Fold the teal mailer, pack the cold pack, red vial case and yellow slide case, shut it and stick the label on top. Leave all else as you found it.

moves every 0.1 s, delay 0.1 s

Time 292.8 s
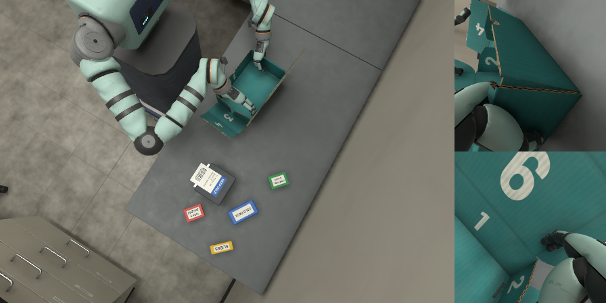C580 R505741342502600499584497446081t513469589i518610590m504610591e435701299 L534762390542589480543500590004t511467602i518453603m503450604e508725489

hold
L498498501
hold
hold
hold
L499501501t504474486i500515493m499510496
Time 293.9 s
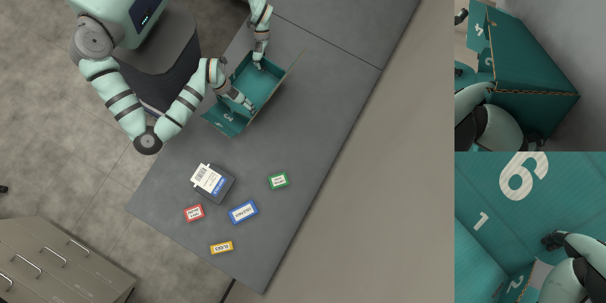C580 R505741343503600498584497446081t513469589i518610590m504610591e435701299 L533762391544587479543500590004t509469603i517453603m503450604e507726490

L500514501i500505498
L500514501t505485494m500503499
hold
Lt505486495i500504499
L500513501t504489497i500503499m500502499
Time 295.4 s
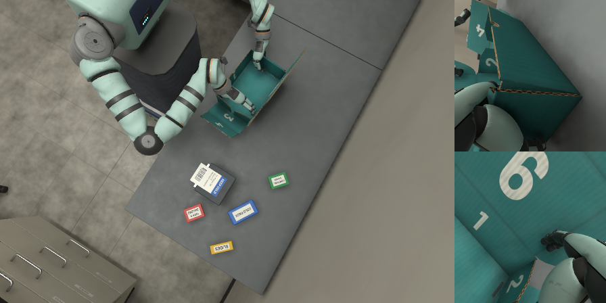C580 R505741342502600499584497446081t513469589i518610590m504610591e435701299 L533761391542588479543500590013t509473603i517449604m504446605e508725490

Lt504503501i500495501m500501500
Li501494502m500504501
L499498500t503501501m500499501
Lt501485495i500507498m500503498
L499498500t503470486i499519493m500508495
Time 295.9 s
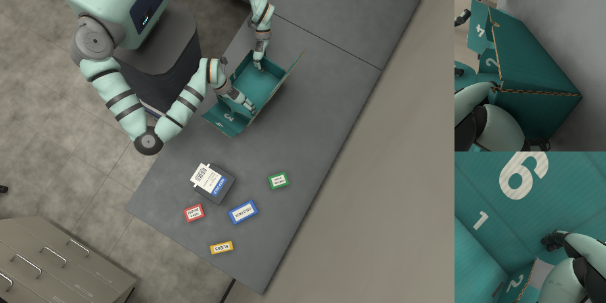C580 R505741342502600499584497446081t513469589i518610590m504610591e435701299 L534761391542588479543501590015t513473604i518445605m504446605e508725490

Lt504464479i499525489m500513493
Lt504471482i499518491m500513494
Lt504473485i500516493m501512495
L499501500t503478489i500512495m501510496
L499504500t502481491i497508497m501508497
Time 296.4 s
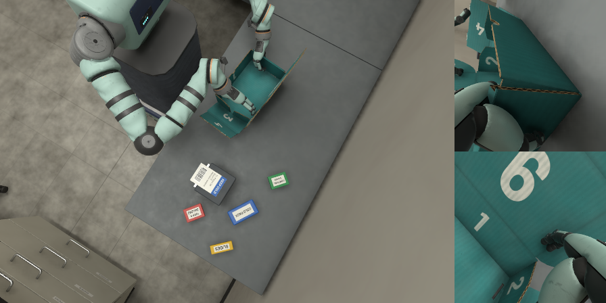C580 R505741342502600499584497446081t513469589i518610590m504610591e435701299 L534762391542588480543500590004t512467602i522453603m504449604e508725490

L498507501499500499500t501483492i495505498m500506497
L499510501499500498500t501485494i497505498m500506498
L499513500499500497500t504485494m500504498
L500516501499501496500t504486495i499504499m500504499
L500516501t505486495m500503499
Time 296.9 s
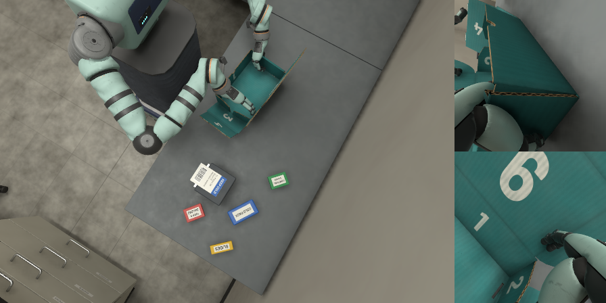C580 R505741343503600498584497446081t513469589i518610590m504610591e435701299 L533762391544587479543500590005t510468602i517453603m503450604e507726490

Lt505487495i500503499
hold
hold
L501510501498500498500t504490497i500502499m500502499
L501505501498500499500t501497499i500501500m500501500
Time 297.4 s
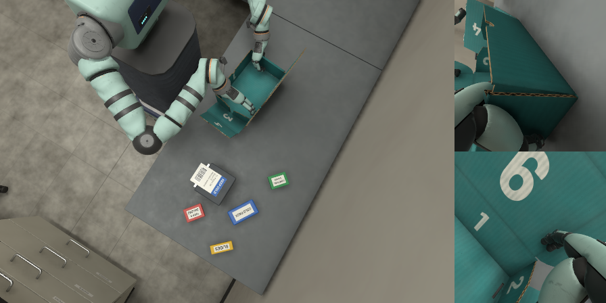C580 R505741343503600499584497446081t513469589i518610590m504610591e435701299 L533763391543588480543499590005t510469602i517452603m503449604e508726489

L501500500499500500500t500501500i500499500m500499500
L501497500499500500500t500501500i500499500m500499500
Rm500501499 L501496500t500502500i500498500m500498500
L500497501499500499500t500501500i500499500
hold
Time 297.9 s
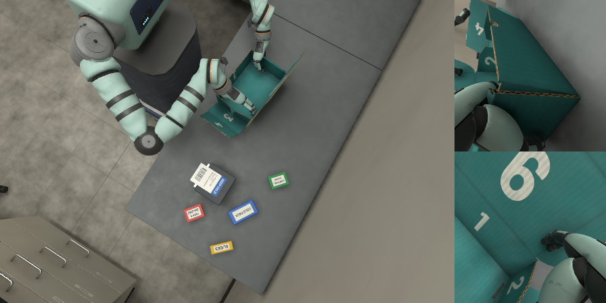C580 R505741342502600499584497446081t513469589i518610590m504611591e435701299 L534762391542589480543500590011t509471603i518450603m503447604e509725490

hold
hold
L499498500t504504502i500494502m500501501
Rm500500501 Lm500503501
L499498500t503497500i500499501m500501500
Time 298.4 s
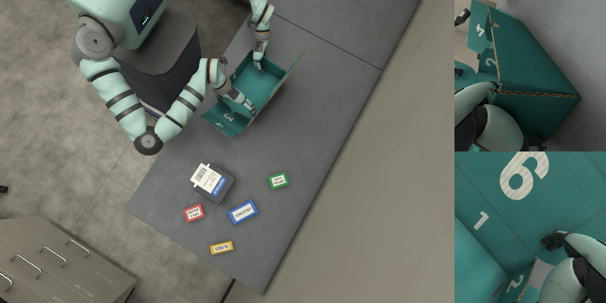C580 R505741342502600499584497446081t513469589i518610590m504611590e435701299 L533761391542588480543500590016t512474604i518445605m503447605e508725490

Lt502478492i499512496m501505497
Lt504465482i499522491m501509495
Lt504467480i499522489m501512494
Lt504471484i500518492m500513495
Rm500500499 L499501500t503477488i500514494m500510496
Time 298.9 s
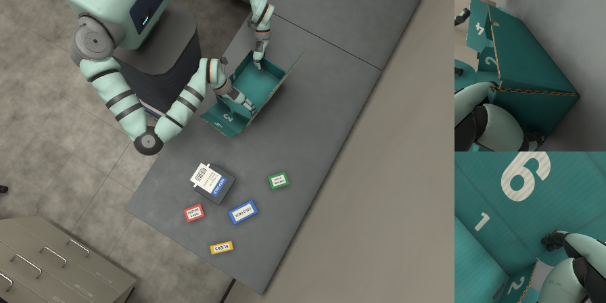C580 R505741342502600499584497446081t513469589i518610590m504611591e435701299 L534761391542588480543500590004t512467602i517452603m504449604e509725490

L499504500t502480491i499511496m500509497
L499506501499500499500t502482492i500509497m501507497
L499510501499500498500t502484493i500507498
L499513501499500497500t502485494m500506498e489511500
L499516501499500496500t504485494m500504498
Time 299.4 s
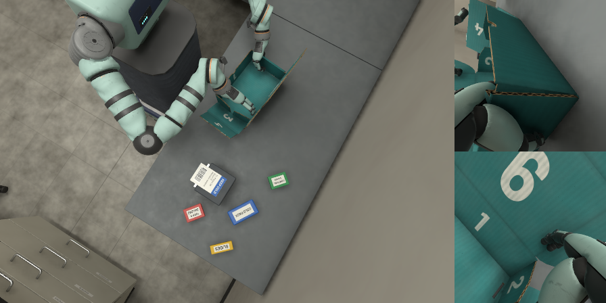C580 R505741343503600498584497446081t513469589i518610590m504611590e435701299 L533762391544587479543500590005t510468603i517452604m504449604e507726490

L500516501499501497500t504486495i500506498
Li500505498
Lt505487495m500503499
hold
hold
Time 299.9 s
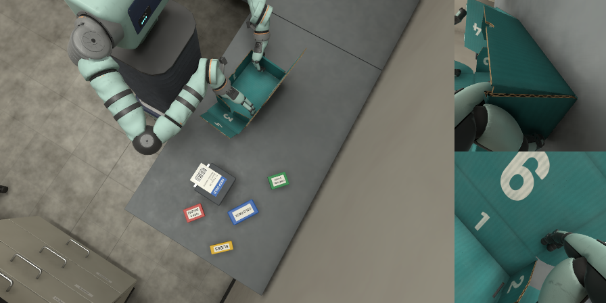C580 R505741342502600499584497446081t513469589i518610590m504611590e435701299 L533763391544588480543499590005t510469603i517452603m504449604e507726489

R497498506499492501500 Li500504498
R494497512498484502500
R495496513498482503500
R498496512498482502500
R502497511497482501500
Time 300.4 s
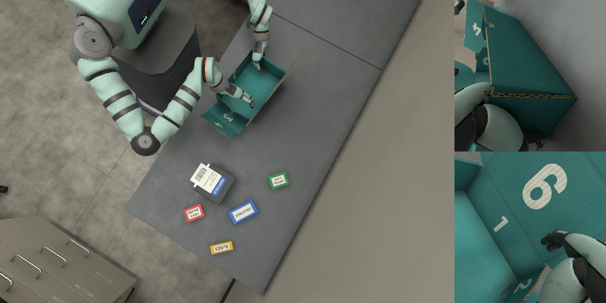C580 R502740348500600496595498469081t513469589i518610590m504611590e434700298 L533763391544588480543499590005t510469603i517452603m504449604e507726489

R505497510497482501500
R507497508498482501500
R509497507498482501500
R511497506498482500500
R513497506498482500500
